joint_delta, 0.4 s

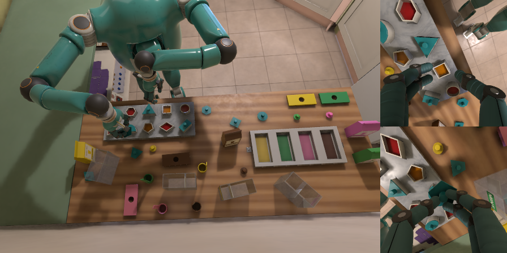R joints 94 63 -58 101 -84 100 -72, 485 -193 1010, 0 1 -100, 66 -75 -1, 5, tips 0 -14 145, 12 11 147, -12 5 145. L joints 104 35 -63 112 -84 97 -126, 359 -21 999, 1 -3 -100, -71 70 -3, 37, tips 0 28 145, 12 -26 147, -12 -26 146. Torso joints 454. Base. Camera 875 37 1841, -36 5 -93, 29 96 -6

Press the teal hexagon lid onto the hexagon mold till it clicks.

R502483497509496498499495t500504499i500494498m500501500 L488529504514500500499500t500500500i500499500m500501500 B500500500
